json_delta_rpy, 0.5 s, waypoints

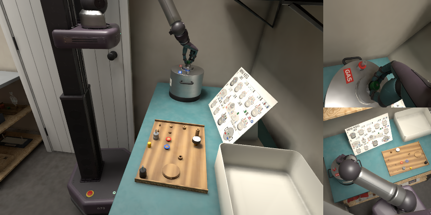R 566 202 1025, 0 0 -100, 88 47 0, 21, tips 16 27 124, 25 63 126, 7 64 126, -10 41 56, -22 42 51. Base. Camera 285 -992 1394, 9 85 -51, 100 -8 4

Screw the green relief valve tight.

{"arm": {"position": {"x": 0.7, "y": -0.7, "z": -0.4}, "rotation": {"roll": 0.0, "pitch": -0.4, "yaw": 58.9}, "grip": 0.32, "thumb": {"thumb_x": -0.6, "thumb_y": -3.2, "thumb_z": 0.0}, "index": {"index_x": -1.4, "index_y": 6.6, "index_z": -1.1}, "middle": {"middle_x": 0.0, "middle_y": 5.2, "middle_z": -1.0}, "ring": {"ring_x": 0.0, "ring_y": -1.0, "ring_z": 6.0}, "little": {"little_x": 1.0, "little_y": -2.3, "little_z": 6.5}}, "base": {"forward": 0.0, "left": -0.1, "turn_left": 0.0}}
